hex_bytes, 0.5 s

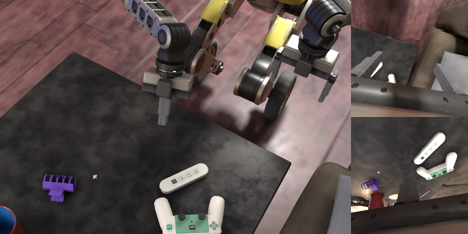R 10 901 671, -9 88 -47, 97 -3 -25, 0. L 324 803 707, 0 100 0, 87 0 -50, 110. Camera 1056, 4 80 60, 100 -4 0

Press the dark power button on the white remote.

641A50BF578051668AFF6800801800800800800000
